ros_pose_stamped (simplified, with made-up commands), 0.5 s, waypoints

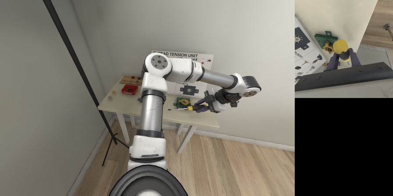R 638 -275 79, 28 45 -85, -95 -3 -32, 33. Base. Head 1 42. Camera 254 2 496, 74 2 -67, 2 -100 0
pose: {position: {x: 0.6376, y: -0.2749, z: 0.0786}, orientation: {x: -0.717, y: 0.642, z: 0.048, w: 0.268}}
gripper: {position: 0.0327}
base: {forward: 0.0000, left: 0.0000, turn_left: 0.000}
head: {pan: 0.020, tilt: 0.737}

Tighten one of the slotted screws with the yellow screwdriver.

pose: {position: {x: 0.6678, y: -0.2501, z: 0.1260}, orientation: {x: -0.838, y: 0.450, z: -0.133, w: 0.276}}
gripper: {position: 0.0003}
base: {forward: 0.0001, left: 0.0001, turn_left: 0.000}
